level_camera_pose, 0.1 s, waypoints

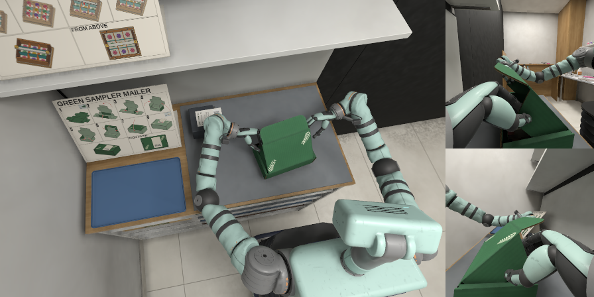R 351 921 441, -40 70 -59, -91 -35 19, 32, tips 13 19 104, 18 65 106, 3 61 106. L 149 931 384, 54 60 -60, -84 30 -45, 0, tips 14 -31 104, 16 -43 106, 7 -41 105. Base. Camera 1060, 0 93 38, 100 0 0
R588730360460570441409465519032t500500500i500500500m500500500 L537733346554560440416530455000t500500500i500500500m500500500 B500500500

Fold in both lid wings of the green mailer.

R596730361464575445407466516027i499492499m500498499 L537733346554560441417531454000t502484494i500511496m497507496
